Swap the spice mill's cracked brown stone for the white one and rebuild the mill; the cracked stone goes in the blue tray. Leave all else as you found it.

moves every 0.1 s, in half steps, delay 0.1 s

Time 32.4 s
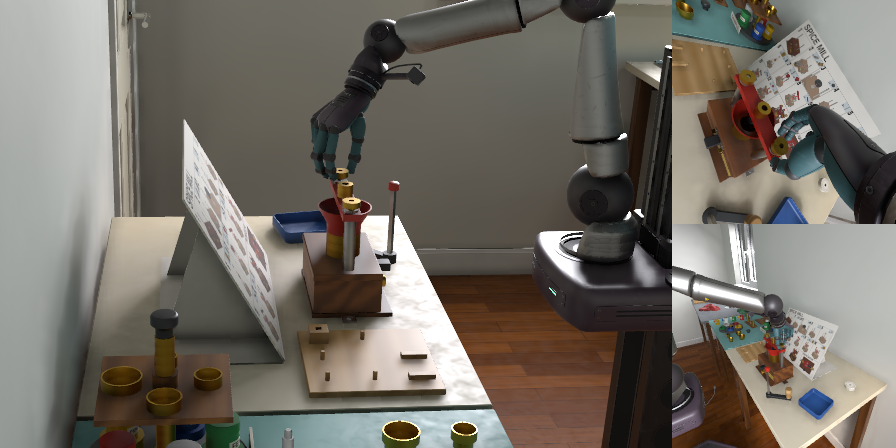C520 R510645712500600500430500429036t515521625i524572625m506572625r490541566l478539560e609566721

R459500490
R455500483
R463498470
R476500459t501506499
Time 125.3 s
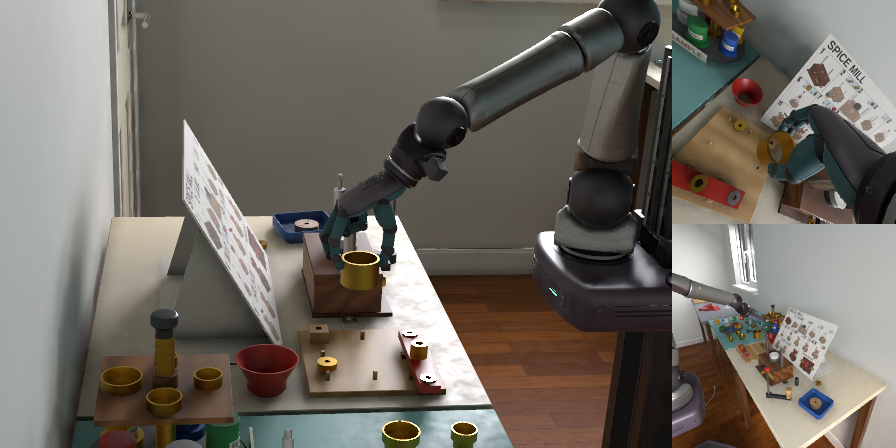C520 R517653640500600500401500487050t515512624i524577626m506578626r490542558l478541552e618570685

R492406600t502528495i499487498m500486496
R491420612t501523496i499489498m500488497r500501499
R490434620t501518498i499491499m500490498
R489450626t501514498i499494499m500492498
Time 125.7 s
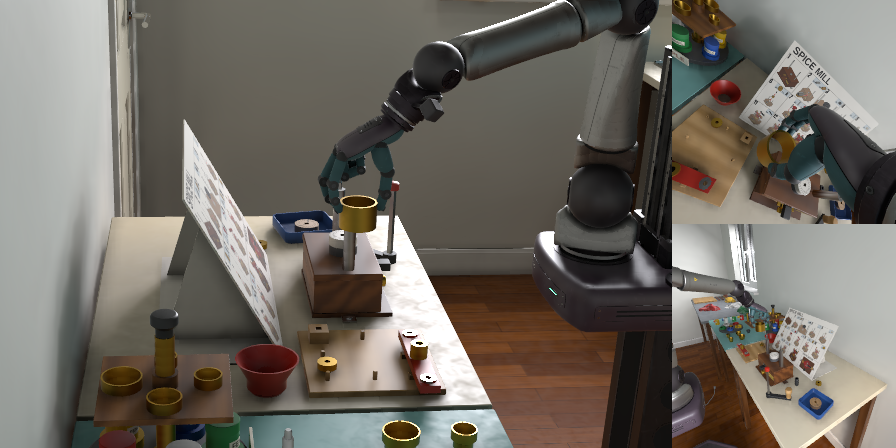C520 R516636658500600500401500487050t515512624i524577626m506578626r490543557l478542551e621565704

R489466632t501511499i499495500m500494499r500500499
R489488632t501510499i499496499
R489514626t501516498i499493499m500492498
R491546606t501522496i499490498m500489497
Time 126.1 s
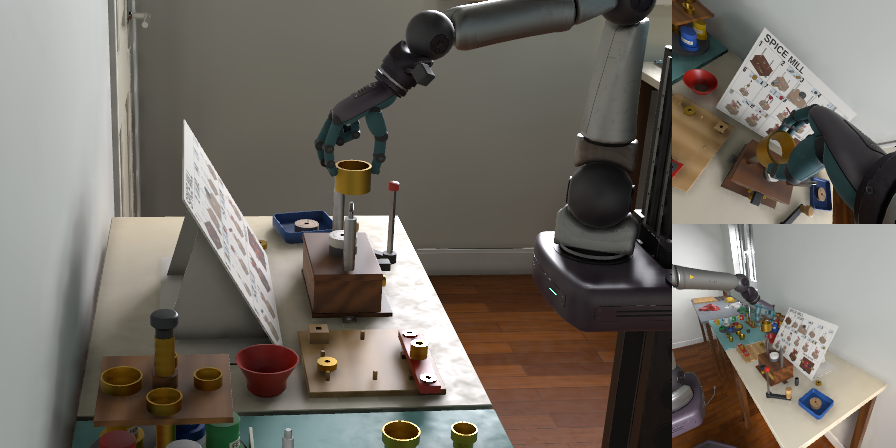C520 R514631677500600500401500487051t516512624i524578626m506578626r490543556l478542551e623565713

R494578584t501527495i499488498m500487496
R496598558t501528495i499487498m500486496
R498602536t501526495
R500588520t501525496i499488498m500487497e475504449
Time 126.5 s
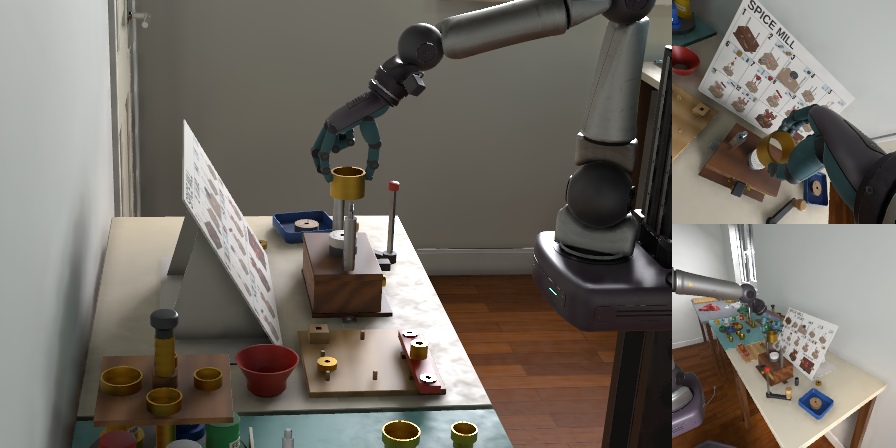C520 R512641692500600500401500487050t516513624i524577625m506578625r490543556l478542551e623565712

R501562510t501523496i498489498m500488497
R502536504t501521497i498490499m500489497
R502518502t501520498i499491499m500490498
R502508500t501519498
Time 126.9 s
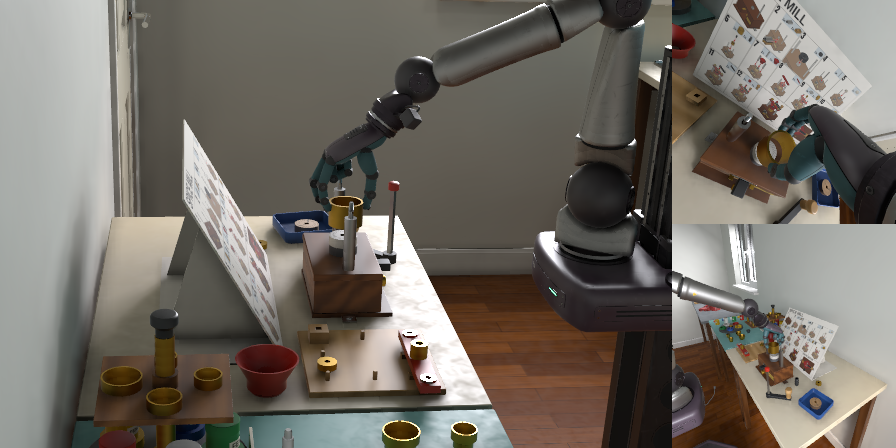C520 R512654694500600500401500487051t516512624i524577625m506578626r490543556l478542551e619565705

Ri499491499
R502500500
hold
hold
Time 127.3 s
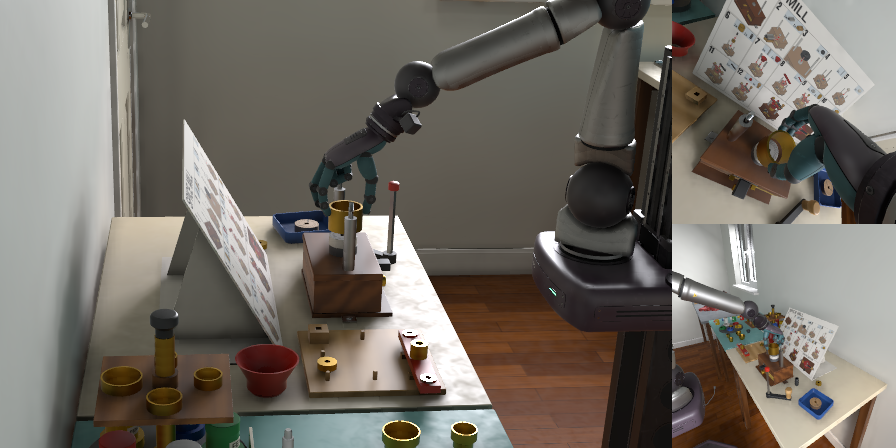C520 R512655694500600500401500487051t515512625i524577626m506578626r490543556l478542551e619565705

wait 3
R500506502
R498514502
R498518502
R500516500
R500512500
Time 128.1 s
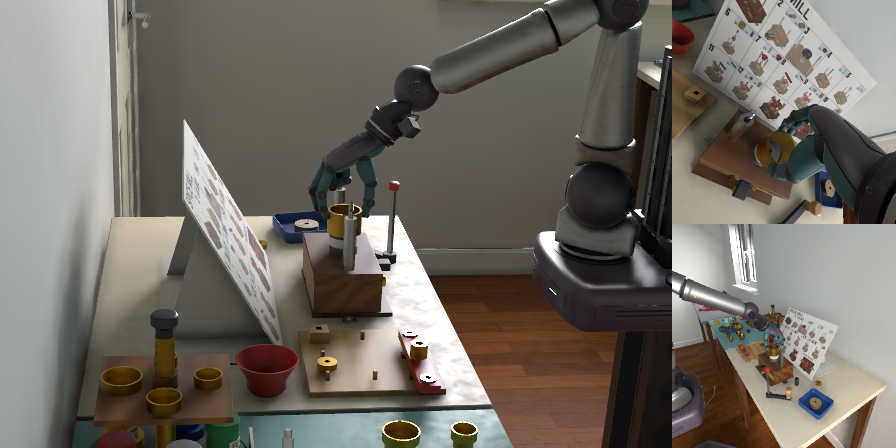C520 R512658694500600500401500487051t515512625i524577626m506578626r490543556l478542551e617566703

R502512500
R502516502
R502520502
R502522504
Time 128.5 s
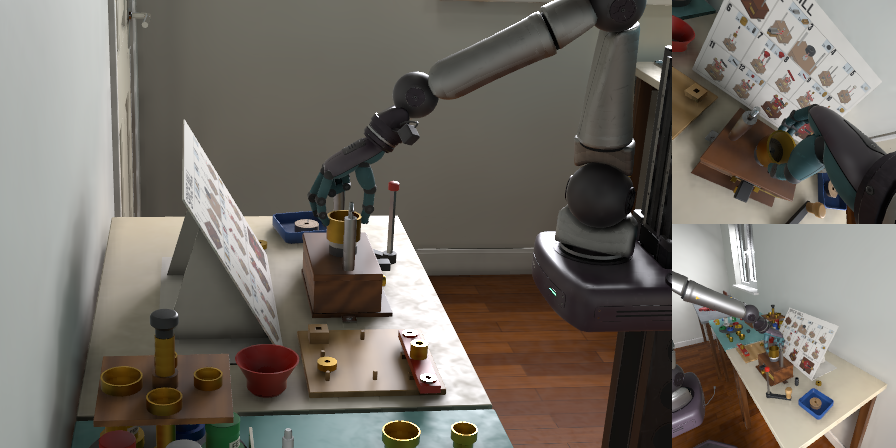C520 R512660694500600500401500487051t515512625i524577626m506578626r490543556l478542551e616566702

R502522502
R502522502
R502522500
R500516500
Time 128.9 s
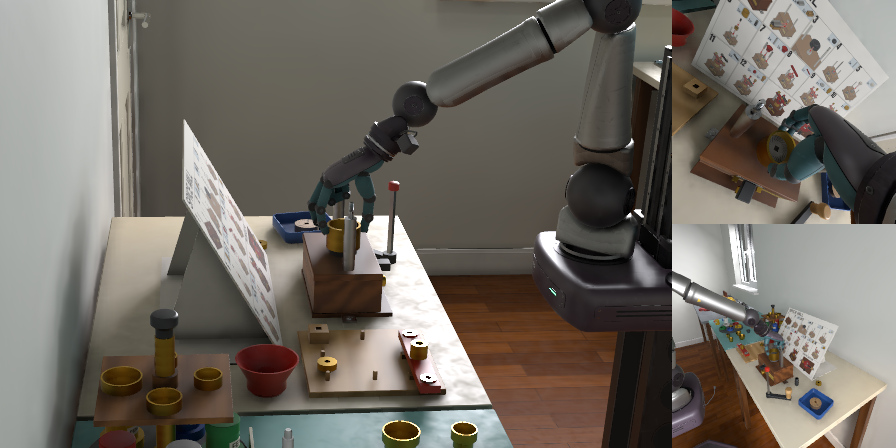C520 R512664694500600500401500487051t515512625i524577626m506578626r490543556l478542551e614566700

R500510502
hold
hold
hold
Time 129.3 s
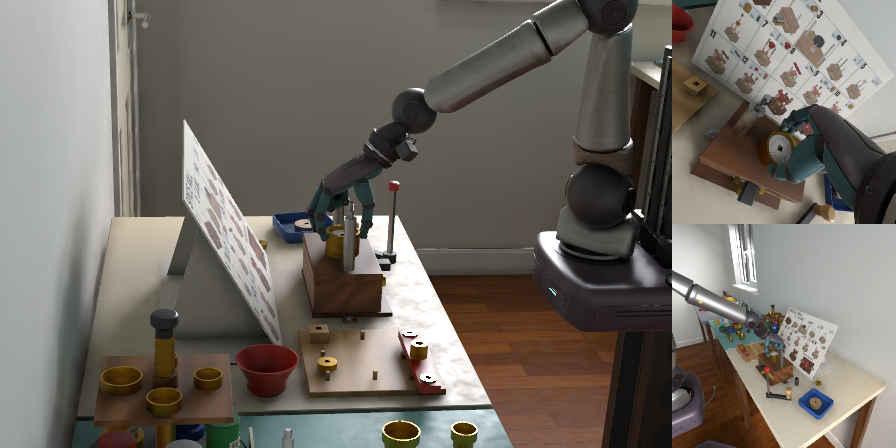C520 R511666694500600500401500487051t516512625i524577626m506578626r490543556l478542551e612567700

Rt501514498i499494499m500493498
R502498500t500505500i500498500m500497500
R502494500t500499500i500501500m500501500
R502490500t500497500i500503500m500503500
R502480502t500496500i500505500m500505500
R502468504t500490500i500512500m500512500r500498504l501498503
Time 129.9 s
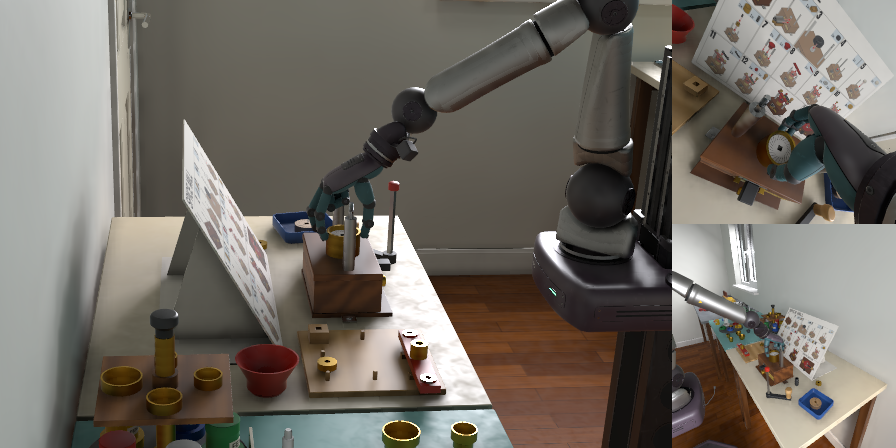C520 R511666694500600500401500487056t516509625i524580626m506580626r490543556l478542551e613566700

R500442504t500493500m500510500r500499503l500499503
R497418512t500497499m500506499r500498507l500499504
R491398525r500500504l500499502
R485396547t500501500r500500504l500500502
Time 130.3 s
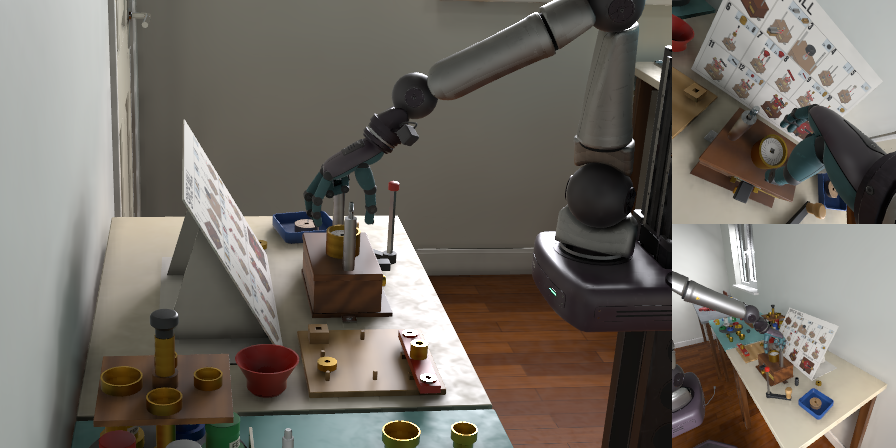C520 R511658694500600500401500487073t515502625i524590626m506590626r490541560l478541554e617566703

R475410572r500500502l501498503
R467434591r500500502
R461466605r500500502l501499503e457508468
R459496610r500500502
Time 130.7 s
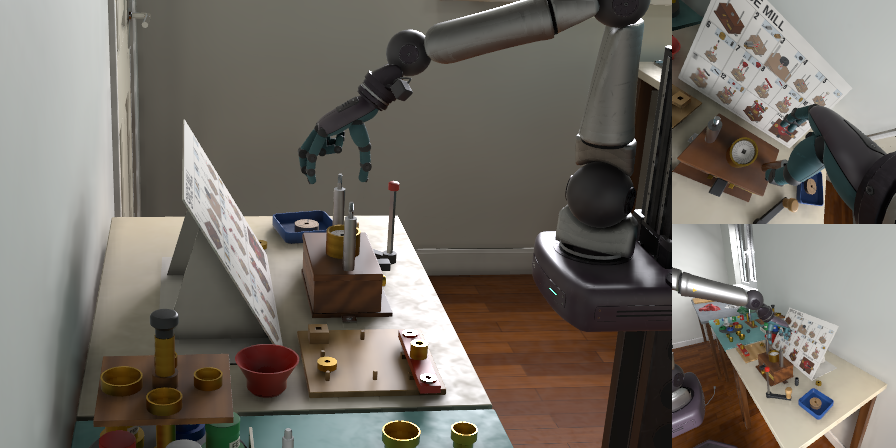C520 R507642706500600500401500487073t515503624i524591626m506590625r490541564l479538558e617565706

R459532606r500499501
R464562595
R472592576
R480610556
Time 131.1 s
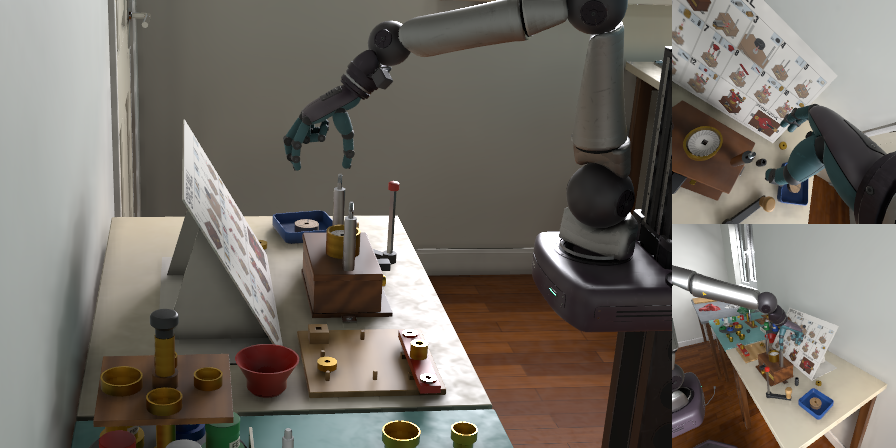C520 R500645721500600500401500487073t515503624i524591626m506590625r490540566l479539559e607567701

R488622539
R493624525e425526504
R498616516e433526505
R501602508
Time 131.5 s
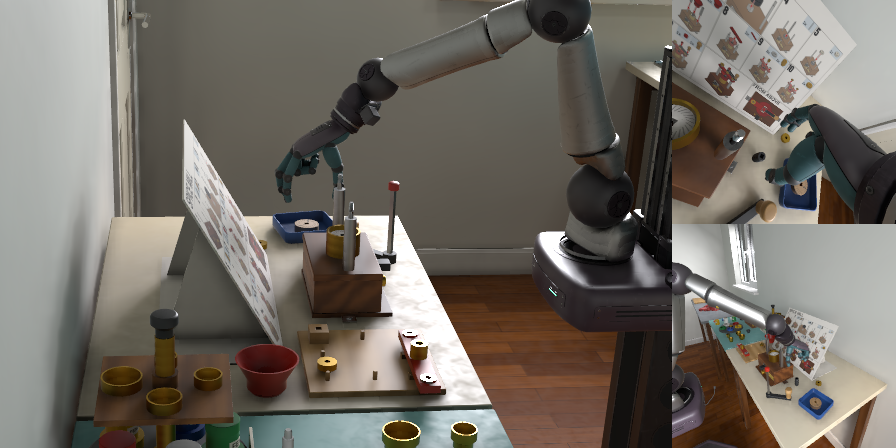C520 R497665729500600500401500487073t515503624i524591626m506590625r490540566l479539559e593571701

R502574504
R504548502
R502526502
R502514500
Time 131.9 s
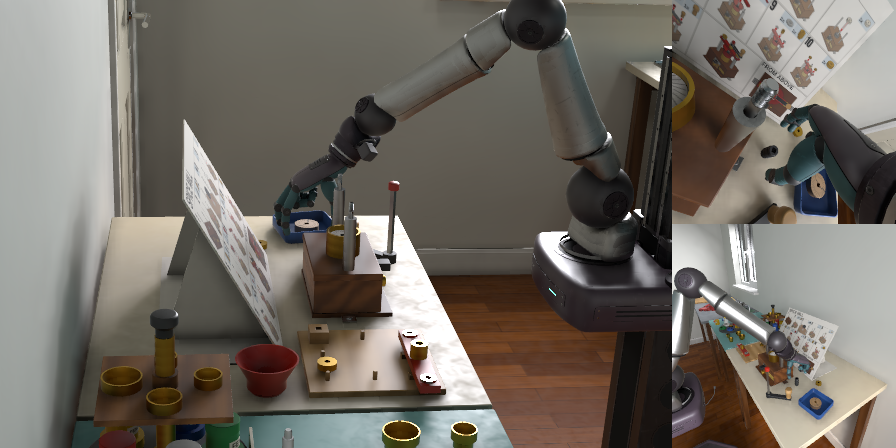C520 R497679730500600500401500487073t515503624i524591626m506590625r490540566l479539559e585575702

hold
R502502500
hold
hold
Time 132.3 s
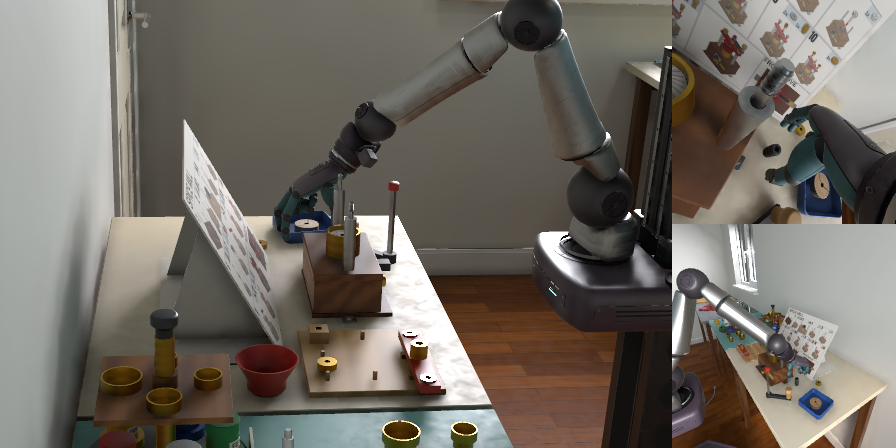C520 R497681730500600500401500487073t515503624i524591626m506590625r490540566l479539559e584575703

hold
R504514502t500512500i500489500m500488500
R506528503
R506532503t500511500i500490500m500488500
R504522502t500510500i500489500m500488500
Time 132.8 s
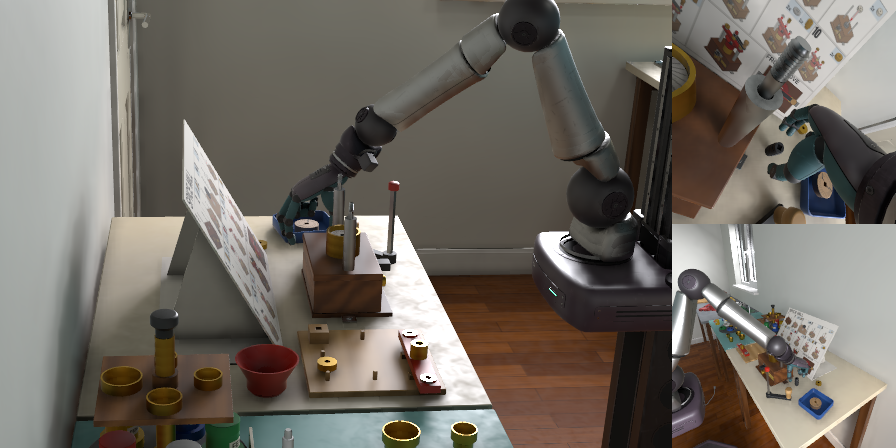C520 R498685731500600500401500487050t516514625i524580626m506579625r490540566l479539559e582576704

Rt499509500i500487500m500488500
R504504500t499509500i500486500m500488500
Rt500510500i500486500m500488500
Rt500511500i500493500m500490500
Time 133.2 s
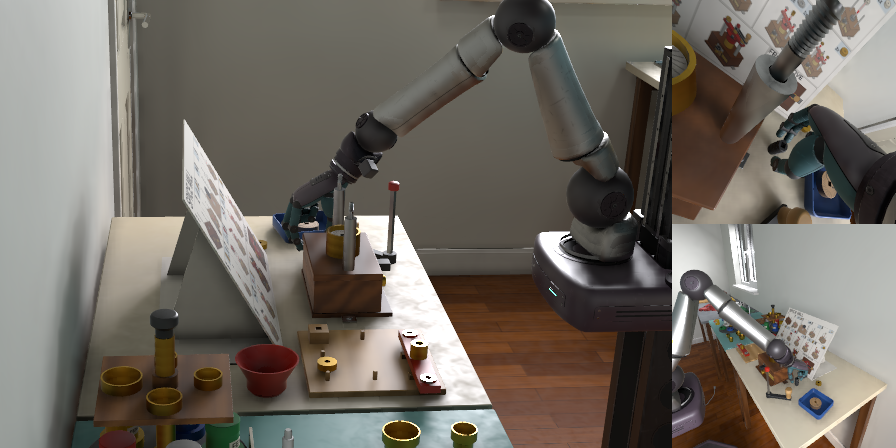C520 R498686731500600500401500487028t515523625i524566626m506566625r490540566l479539559e582576704

Rt500511500i499493500m500495500
Rt500502499i499496499m500499499
Rt501505498i499494498m500496498r500500499l500501499
Rt501508496i499493497m500494497r500500497l501500497
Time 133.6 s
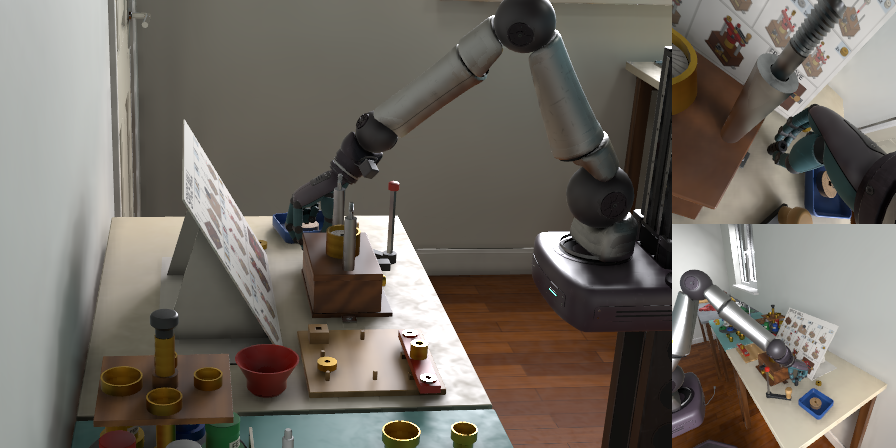C520 R498686730500600500401500487014t515530625i524559626m506560625r490540566l479539559e582576704

Rt501509497i499495498m500495498
Rt501510498i499495499r500500497l501501497
R500496502t501510498r500500497l501500497
R500492502l500500498
